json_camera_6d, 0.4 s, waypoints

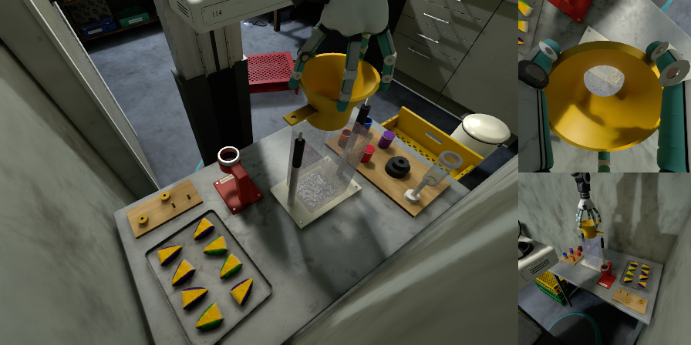R 151 -186 468, 3 58 82, 98 -19 10, 151, tips 0 -88 147, 80 -27 147, 49 65 148, -48 65 148, -80 -27 147. Camera 673, -3 -58 -81
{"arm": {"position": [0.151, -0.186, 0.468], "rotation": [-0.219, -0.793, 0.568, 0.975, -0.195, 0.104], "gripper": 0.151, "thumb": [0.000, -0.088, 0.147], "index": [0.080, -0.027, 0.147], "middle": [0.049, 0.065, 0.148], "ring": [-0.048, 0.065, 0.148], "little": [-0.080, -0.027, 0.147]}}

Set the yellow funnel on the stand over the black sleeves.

{"arm": {"position": [0.166, -0.171, 0.465], "rotation": [-0.219, -0.790, 0.573, 0.975, -0.197, 0.102], "gripper": 0.136, "thumb": [0.000, -0.071, 0.151], "index": [0.047, -0.019, 0.151], "middle": [0.035, 0.043, 0.151], "ring": [-0.034, 0.045, 0.151], "little": [-0.049, -0.019, 0.151]}}
